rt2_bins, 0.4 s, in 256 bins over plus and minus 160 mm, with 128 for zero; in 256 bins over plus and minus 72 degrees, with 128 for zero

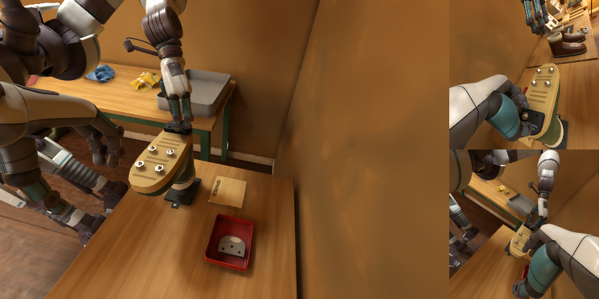R 485 -373 394, -1 0 -100, 16 99 0, 72, tips 21 12 153, 30 105 155, 6 104 154. L 543 -48 301, 0 0 -100, -56 83 0, 30, tips 21 -33 153, 34 -83 155, 9 -83 154. Camera 699 -571 632, -2 77 -64, 100 6 5

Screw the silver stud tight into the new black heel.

0 128 128 128 128 128 128 100 128 128 128 128 128 128 128 128 128 129 127 129 127 128 172 190 128 128 128 128 128 128 128 128 128
